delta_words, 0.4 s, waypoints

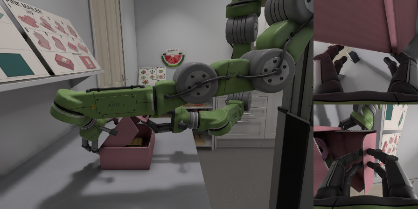R -45 191 666, -99 -11 5, 11 -99 -1, 3, tips 18 -10 146, 18 10 145, -18 10 145, -18 -9 147. L -201 254 668, 5 61 79, -42 73 -54, 101, tips 18 57 147, 18 -60 146, -18 -58 147, -18 57 147. Base. Camera 1215, -1 22 98, 100 4 0

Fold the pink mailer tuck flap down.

R left 3 down 15 tipnear 1 tipright 12 open 41t500483500i500525500m500524500r500483500 L right 2 down 2 away 1 tipaway 0 close 16t500497500i500505501m500499500r500500500 B500500500
